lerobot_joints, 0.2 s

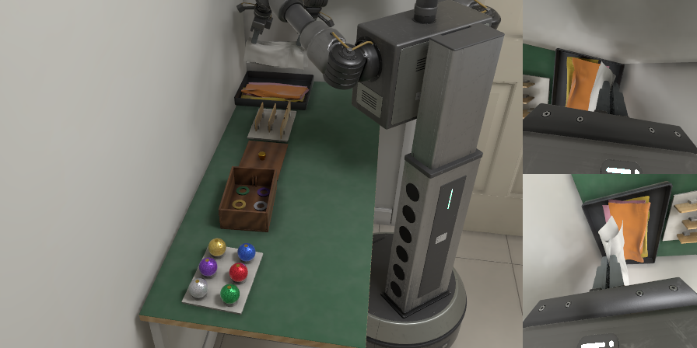R joints 107 -7 -103 69 -71 2 117, 626 57 227, 35 10 -93, -74 64 -21, 3. L joints 109 6 -126 55 -63 15 13, 743 190 226, 35 10 -93, 74 -65 21, 3. Torso joints 706. Base. Camera -1067 1121 1120, 71 -36 -61, -48 -88 -4
{"right_j1.pos": 106.9, "right_j2.pos": -7.1, "right_j3.pos": -103.4, "right_j4.pos": 69.3, "right_j5.pos": -71.0, "right_j6.pos": 2.1, "right_j7.pos": 117.2, "right_grip.pos": 3, "left_j1.pos": 109.5, "left_j2.pos": 5.5, "left_j3.pos": -126.2, "left_j4.pos": 54.7, "left_j5.pos": -63.4, "left_j6.pos": 15.4, "left_j7.pos": 13.1, "left_grip.pos": 3, "t1.pos": 705.6, "forward.pos": 0.0, "left.pos": 0.0, "turn_left.pos": 0.0}

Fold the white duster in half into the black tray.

{"right_j1.pos": 107.2, "right_j2.pos": -6.7, "right_j3.pos": -102.9, "right_j4.pos": 70.7, "right_j5.pos": -71.4, "right_j6.pos": 1.7, "right_j7.pos": 118.2, "right_grip.pos": 3, "left_j1.pos": 110.2, "left_j2.pos": 6.3, "left_j3.pos": -125.6, "left_j4.pos": 56.9, "left_j5.pos": -63.7, "left_j6.pos": 14.3, "left_j7.pos": 13.9, "left_grip.pos": 0, "t1.pos": 705.5, "forward.pos": 1.3, "left.pos": 0.0, "turn_left.pos": -0.1}
